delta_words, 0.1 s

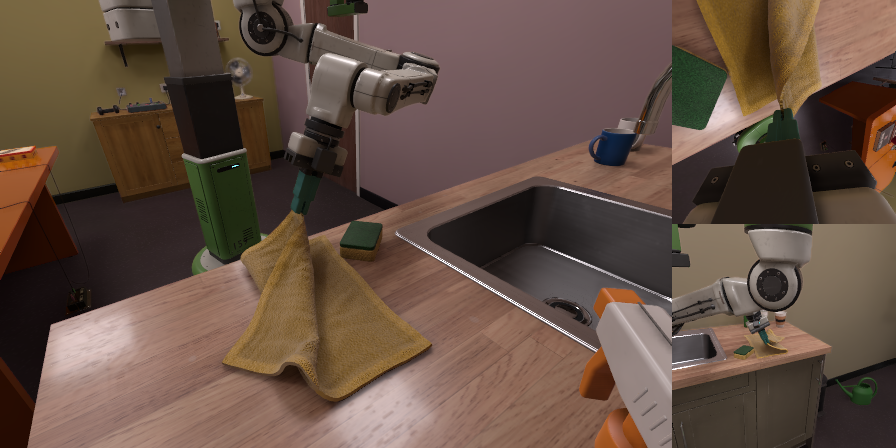R -77 251 555, -36 91 -18, -82 -41 -40, 2. Camera 1251, -2 46 89, 100 5 0

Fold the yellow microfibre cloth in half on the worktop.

R left 1 tipaway 0 close 2
